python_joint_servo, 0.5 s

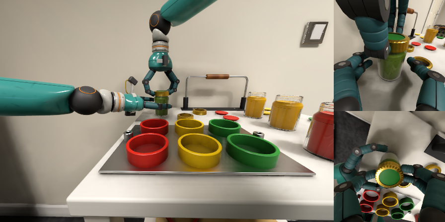R joints 143 51 -118 78 124 -71 125, 601 -146 882, 0 0 -100, 14 -99 0, 48, tips 0 -34 135, 12 30 132, -12 32 132. L joints 91 42 -73 90 132 0 29, 597 -139 845, 36 -92 -16, -93 -37 -1, 78, tips 0 49 145, 12 -47 146, -12 -47 147. Torso joints 356. Base. Camera 180 -30 927, 92 -31 -25, -32 -95 0
right.servo_j([2.490, 0.899, -2.066, 1.367, 2.160, -1.238, 2.174])
right.gripper.move(0.048)
right.move_thumb(0.000, -0.034, 0.135)
right.move_index(0.012, 0.030, 0.132)
right.move_middle(-0.012, 0.032, 0.132)
left.servo_j([1.584, 0.731, -1.266, 1.572, 2.297, 0.001, 0.501])
left.gripper.move(0.078)
left.move_thumb(0.000, 0.049, 0.145)
left.move_index(0.012, -0.047, 0.146)
left.move_middle(-0.012, -0.047, 0.147)
torso.move(0.356)
base.move(0.000, 0.000, 0.000)

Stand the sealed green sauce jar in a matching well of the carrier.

right.servo_j([2.586, 0.940, -2.045, 1.369, 2.197, -1.348, 2.138])
right.gripper.move(0.033)
right.move_thumb(0.000, -0.003, 0.120)
right.move_index(0.012, 0.010, 0.124)
right.move_middle(-0.012, 0.008, 0.122)
left.servo_j([1.585, 0.732, -1.267, 1.573, 2.298, 0.003, 0.501])
left.move_thumb(0.000, 0.048, 0.145)
